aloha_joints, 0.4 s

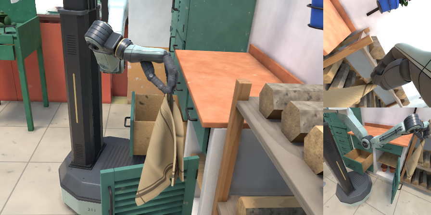R joints 80 41 86 62 -87 -75, 405 -622 1019, 51 -36 -78, 86 21 46, 0, tips 18 51 148, 27 62 151, 5 60 149, -17 59 146. Torso joints 542. Camera 491 -1438 1364, -11 89 -44, 99 15 6
[1.396, 0.718, 1.500, 1.081, -1.526, -1.313, 0.00, 0.018, 0.051, 0.148, 0.027, 0.062, 0.151, 0.005, 0.060, 0.149, -0.017, 0.059, 0.146, 0.542]

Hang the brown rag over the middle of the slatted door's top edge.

[1.361, 0.562, 1.542, 0.942, -1.389, -1.378, 0.00, 0.024, 0.087, 0.130, 0.025, 0.037, 0.139, 0.006, 0.050, 0.144, -0.017, 0.059, 0.146, 0.542]
